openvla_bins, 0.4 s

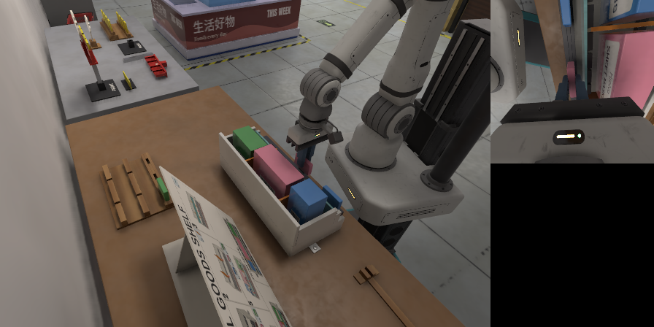R 162 -7 810, -2 72 69, -86 33 -38, 12. Base. Camera 665, 2 -72 -69

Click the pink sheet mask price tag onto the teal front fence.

128 129 129 128 128 128 0 128 128 128
